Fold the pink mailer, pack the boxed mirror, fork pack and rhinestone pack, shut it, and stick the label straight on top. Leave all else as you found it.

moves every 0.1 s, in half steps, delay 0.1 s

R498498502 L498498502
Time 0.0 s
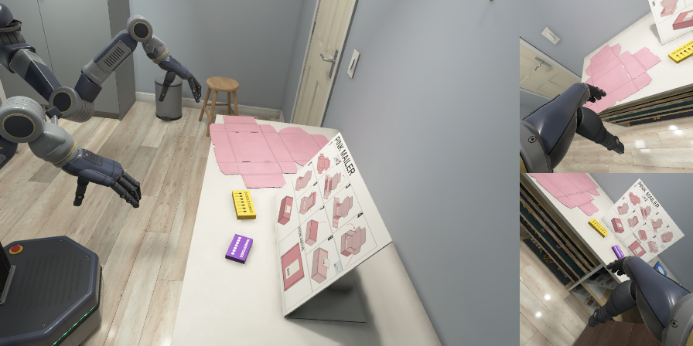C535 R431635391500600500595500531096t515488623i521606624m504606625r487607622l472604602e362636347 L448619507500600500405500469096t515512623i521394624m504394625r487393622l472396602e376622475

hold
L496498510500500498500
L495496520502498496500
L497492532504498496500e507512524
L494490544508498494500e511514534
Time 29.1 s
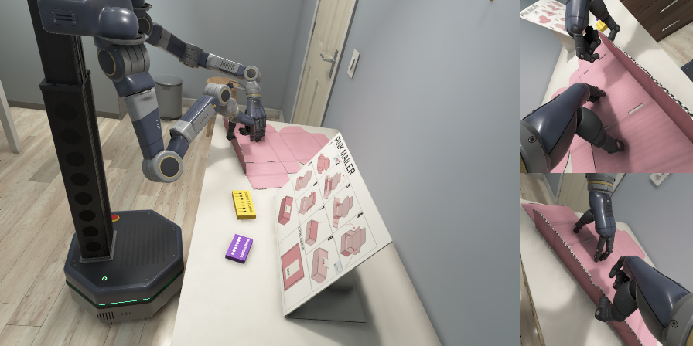C535 R504659522505600504578494562026t516519606i516577607m506543574r490540566l478539560e450644441 L513669558502600499475502597096t517509623i521394624m501390624r487393622l472396602e440615617

R544518482503500496500 Lt499498500m504507503
R541520480506500493500t497499500 Lt498498500m505507503
R530518482506500493500 Lm505508503
R521514486506500493500t498499500 Lm505509503
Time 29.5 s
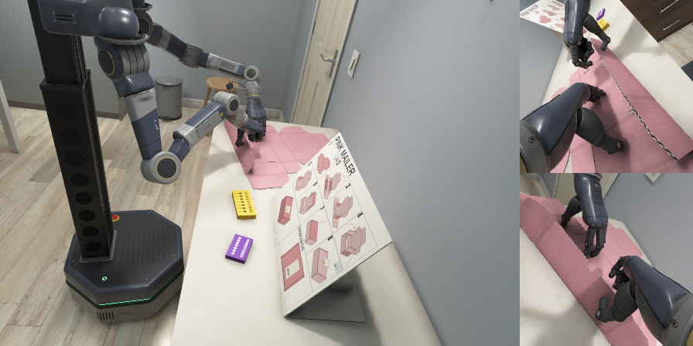C535 R512662519508599506578490562027t515518606i516577607m506543574r490540566l478539560e449644439 L513669558502600499475502597096t517509622i521394624m502390625r487393622l472396602e439615617

R514510493t498499500 Lt497498501m505510503
R507506497 Lm505510503
R504504499500500498500t499499500 Lm506511503
Lt496498500
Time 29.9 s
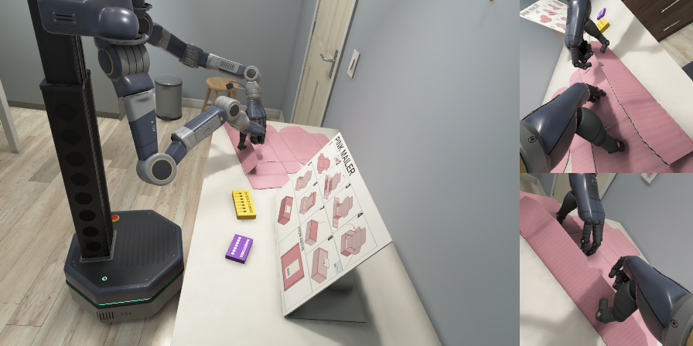C535 R514663518511599508577487562028t515517606i516577607m506543574r490540566l478539560e446645439 L513669558502600499474502597096t517510623i521394624m503391625r487393622l472396602e439615617

Lm506511503
Lm506512503
Lt496497500
Rt500500499 Lt495497500m506513503
hold
Rt500499500 Lm506514503
Rt500499500
R500502500 Lt495497500m506515503
R497500495502498500500
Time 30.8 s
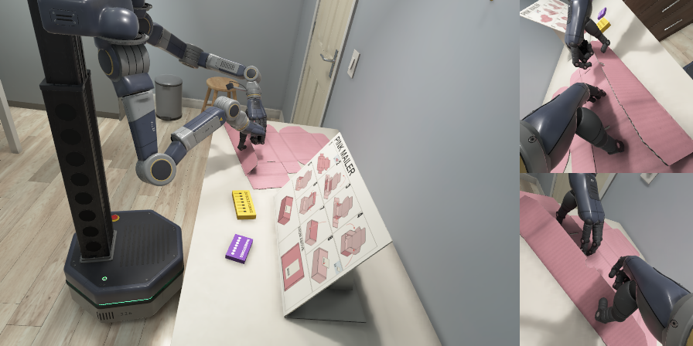C535 R514663517511599508577486562028t516517607i516577607m506543574r490540566l478539560e445645439 L513669558502600499474502596096t516510622i521394624m504391625r487393622l472396602e439615617

R476492479505486495500e450514496 Lt494497500m505516503
R455478462510472490500e415520489
R452476454515464487500e416502463
R460488447515460487500e433480436 Lm505516503
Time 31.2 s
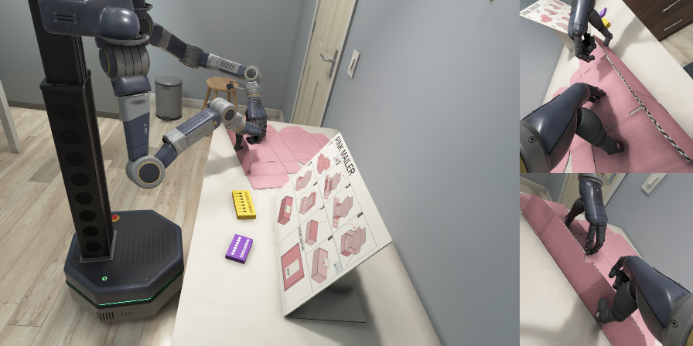C535 R509661513514598513570481569029t516516607i516577607m506543574r490540566l478539560e435648437 L513669558502600498474502596096t515510622i521394624m504392625r487393622l472396602e439615617

R466504438515462489500e442466425 Lm505517504
R473524423514468493500e444456423
R488534420509474498500e464456436
R518512453504482499500e516472462 Lt498498500m505517503
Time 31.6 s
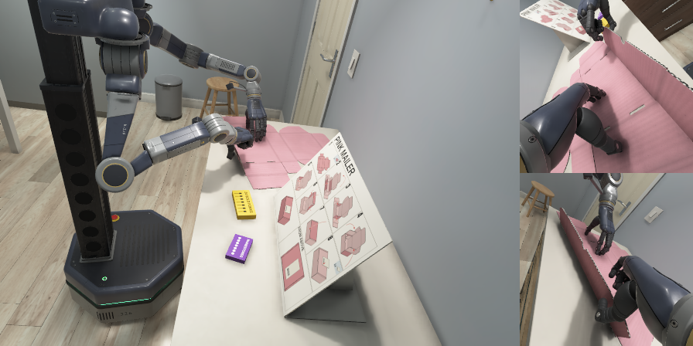C535 R501662500517595528547468582029t516516607i516577607m506543574r490540566l478539560e421641422 L513669558502600498474502597096t513510622i521394624m504392625r487393622l472396602e439615617

R542486494502486500500
R548476524500486502500 Lt499498501m505517503
R543476539500484500500t500501500 Lt500498501
R530478555500482498500
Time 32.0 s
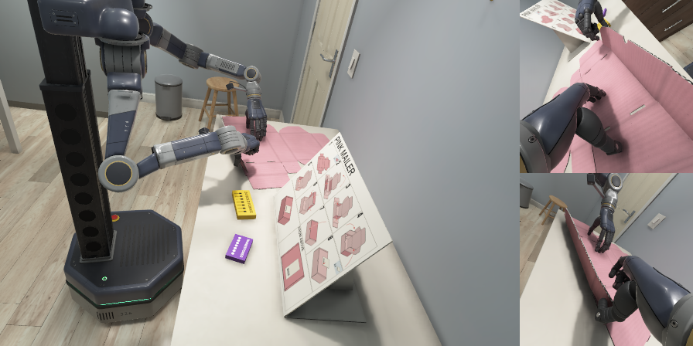C535 R508661496513594531536466587029t516516607i516577607m506543574r490540566l478539560e431637417 L514669558502600498474503597096t513510622i521394624m504393625r487393622l472396602e439616617

R517482567500482498500
R500490571500480500500e564486515 Lt500497501
R482498570500478500500e549490518
R467506563500478500500t501501499e531498519 Lt501497501m504516503
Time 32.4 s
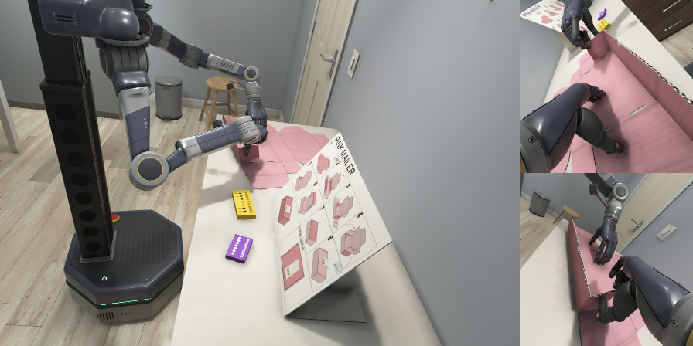C535 R512657511507594533521466592028t515517607i516577607m506543574r490540566l478539560e450633421 L514669558502600498474503597096t514510623i521394624m505394625r487393622l472396602e439616617

R455512552500480500500 Lt501498500
R449516539500480498500
R450516525500482498500 Lt502498500
R469510512
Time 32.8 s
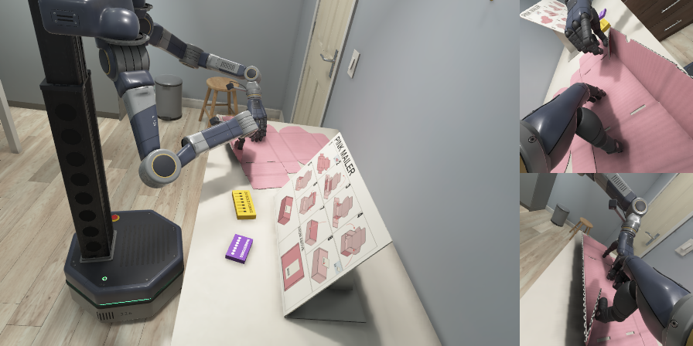C535 R502660521502594534506466594028t516518606i516577607m506543574r490540566l478539560e451634424 L514669558503600498474503597096t514510622i521394624m505393625r487393622l472396602e439615617

hold
Rt501499500 Lt502498501
Lt503498501m503517502
hold
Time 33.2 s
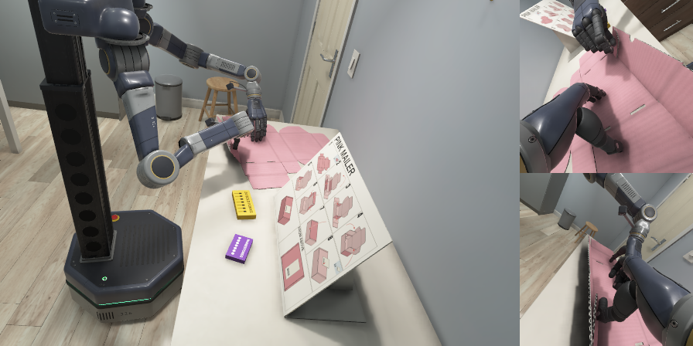C535 R499661522502594534504466594028t516517606i516577607m506543574r490540566l478539560e450635424 L514669558503600498475503597096t514510622i521394624m505393625r487393622l472396602e439615617

hold
R498500502
R497498504t500499500
Lt504498501
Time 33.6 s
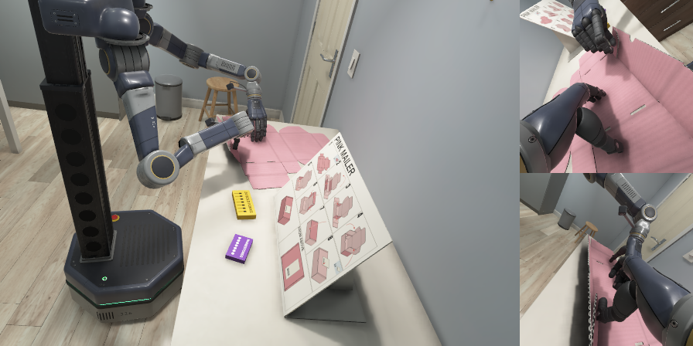C535 R499661522502594534504466594028t516517607i516577607m506543574r490540566l478539560e450635424 L514669558503600498475502597096t514511622i521394624m504394625r487393622l472396602e439615617

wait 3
Lm503515503
Lt504498500
hold
hold
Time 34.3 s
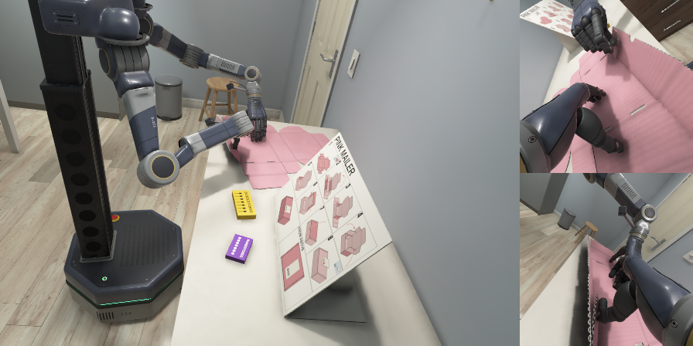C535 R499661522502594534504466594029t516517607i516577607m506543574r490540566l478539560e450635424 L514669558503600498475502597096t515510623i521394624m504394625r487393622l472396602e439615617

hold
Lt504498501
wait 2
R532490482500508500500
R561480459500518500500 Lt505498500
R561482439500524502500e490488478
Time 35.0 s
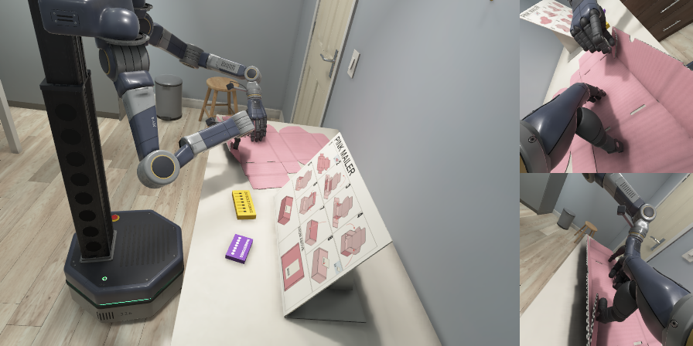C535 R504659519503594534508466594029t516517607i516577607m506543574r490540566l478539560e451634423 L514669558503600498475502597096t515510623i521394624m504394625r487393622l472396602e440615616

R551490429500526502500e479490473
R562502447494522501500e509482486
R579510473485516503500e551470500
R590514490483512505500e575460513 Lt502499500m504516503
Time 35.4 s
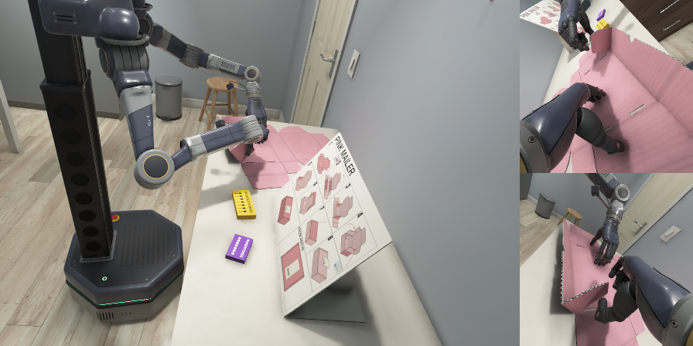C535 R518658507507595530524469592029t516517607i516577607m506543574r490540566l478539560e454629420 L513669558503600498475502597096t517510622i521394624m504394625r487393622l472396602e439615617

R593516492483510505500e575458521
R589518485483512503500e567462524
R584522476484512501500e554468525
R584526470484512501500e547470528 Lt501498501
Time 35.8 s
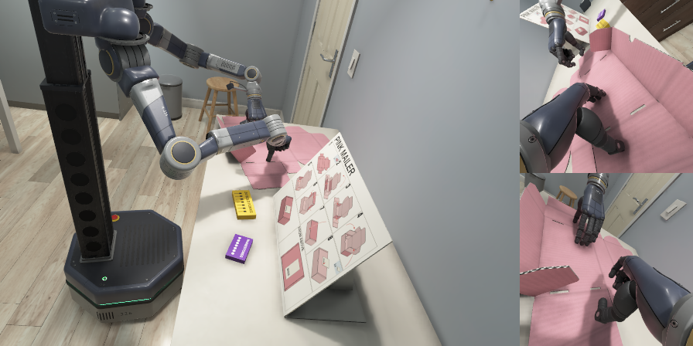C535 R536662504506598518532481593029t516517607i516577607m506543574r490540566l478539560e466622423 L514669558502600498475502597096t517510622i521394624m504394625r487393622l472396602e439615617

R580528469485510501500e545472531 Lt500498501
R564530476488508500500
R543534488490508498500
R520534502 Lt500498500
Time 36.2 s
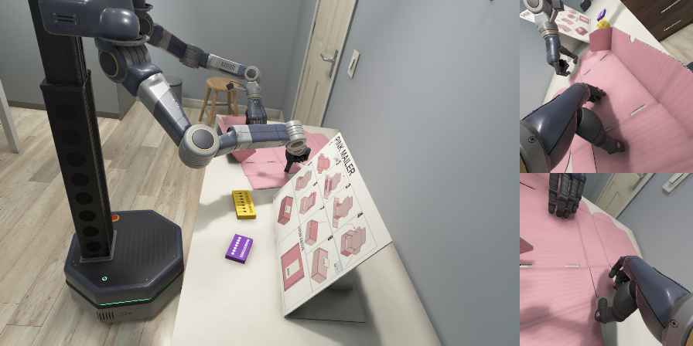C535 R553668497505600507539491592029t516517607i516577607m506543574r490540566l478539560e476617430 L514669558502600498475502597096t517510622i521394624m504394625r487393622l472396602e439616617

R504530511 Lm504515504
R496518520 Lt499498500
R493506523
R493500517
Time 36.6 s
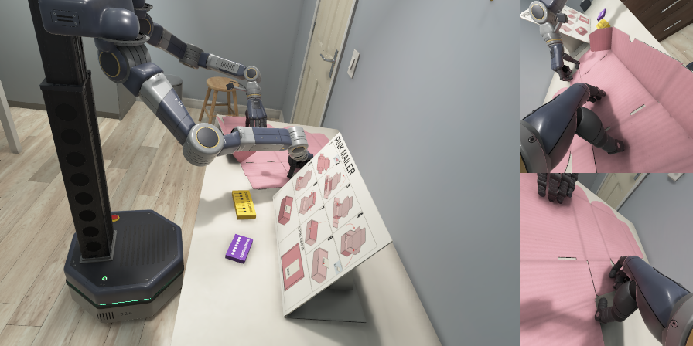C535 R556673498506600505541493591028t516517607i516577607m506543574r490540566l478539560e477618434 L513669558503600498475503597096t517509622i521394624m504393626r487393622l472396602e439616617

R496496509t501501500
R500496500 Lm504515502
R500496492t502502499
R500504492
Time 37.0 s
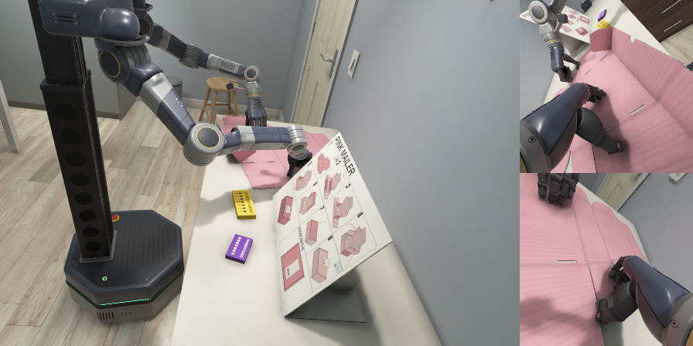C535 R555673499506600505541493591029t515516607i516577607m506543574r490540566l478539560e477618434 L514669558503600498474503597096t517510622i521394624m504394626r487393622l472396602e439616617

R500510498t501500500 Lt499498500
R498506510t500499500
R494506517
R495506515 Lt499498500
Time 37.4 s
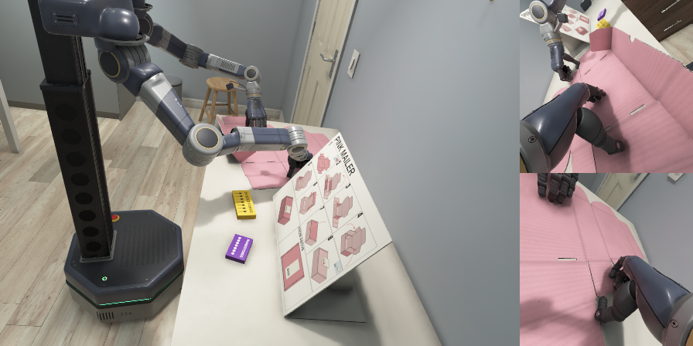C535 R555673499507600505541493591028t516517607i516577607m506543574r490540566l478539560e477618434 L513669558503600498474502597096t516510622i521394624m504393625r487393622l472396602e439616617

hold
R496498509
R496490509e505490497 Lt498498501
R496480509
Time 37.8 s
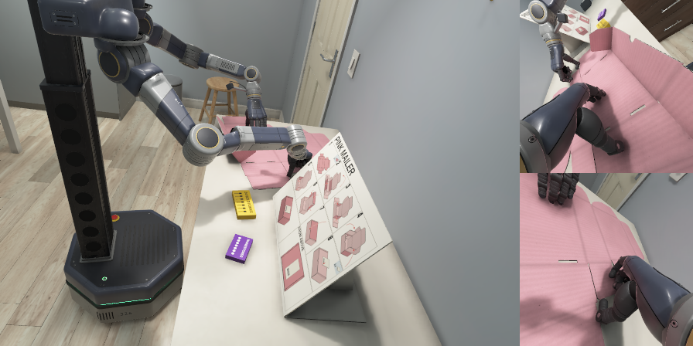C535 R555673500506600505541493591029t514516607i516577607m506543574r490540566l478539560e478617434 L514669558502600498474503597096t516510622i521394624m504394625r487393622l472396602e439616617

R496472511t503502499
R494466517
R493462523500500502500
R491460533t504502499
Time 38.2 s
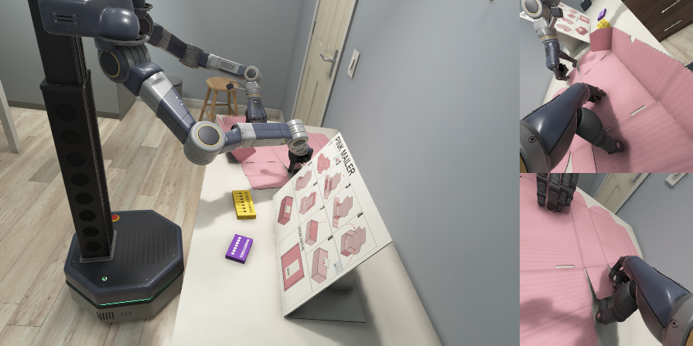C535 R555668500507600505541493591030t514516607i516577607m506543574r490540566l478539560e478615433 L514669557502600498474502597096t516510622i521394624m504394625r487393622l472396602e439616617

R490462541t504503499
R486466548
R485474554 Lm503513503
R486486560t503502499e515488517 Lt498498500m503512503
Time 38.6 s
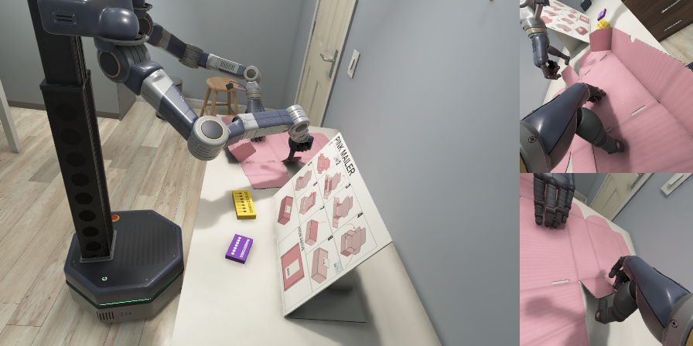C535 R553659506506600504541493591029t516517607i516577607m506543574r490540566l478539560e481612434 L513669558502600498474502597096t516510622i521394624m504395625r487393622l472396602e439616617

R485500562e514492521
R486516558 Lt498498500
R489530555t499499500 Lt498498500m504512503
R490542547t497498501
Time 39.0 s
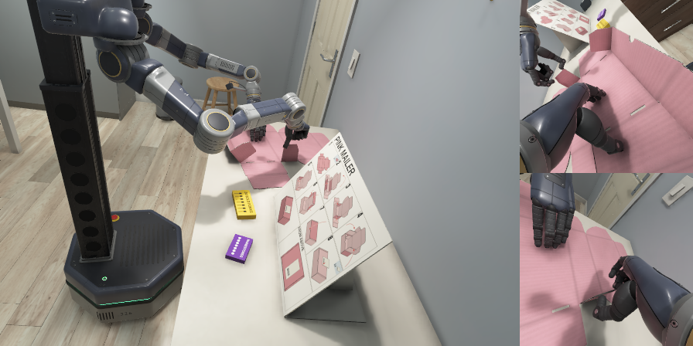C535 R550657520505600504541494591026t519519606i516577607m506543574r490540566l478539560e484610440 L513669558502600498474502597096t516509622i521394624m504394625r487393622l472396602e439615617

R490536541
R489536533t498498500
R491538525t498499500
R494538517t498499500 Lt497498500
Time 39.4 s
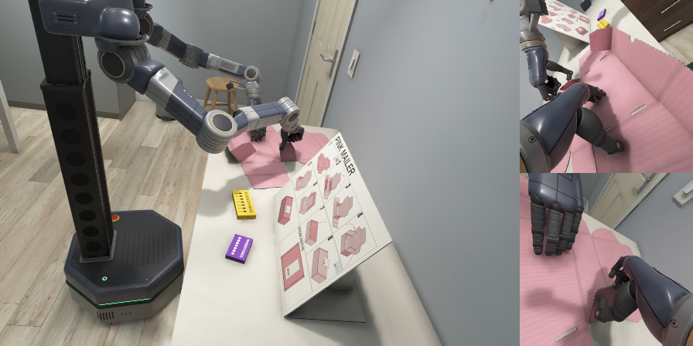C535 R548665528506600505541494591028t517518606i516577607m506543574r490540566l478539560e484614445 L513669558502600498474502597096t516509622i521394624m504394625r487393622l472396602e439615617

R498530510t499499500e498508510 Lm503512503
R499518504
Lt496498500
Rt500499500
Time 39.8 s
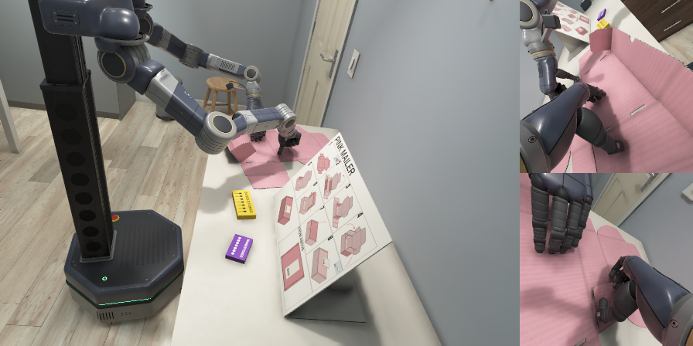C535 R548670530506600505541493591028t515517607i516577607m506543574r490540566l478539560e484615446 L513669558502600498474502597096t516509622i521394624m504394625r487393622l472396602e439615617

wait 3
Lm503511503
hold
Rt501500500
hold
hold
R507466477
R512436449 Lt496498500
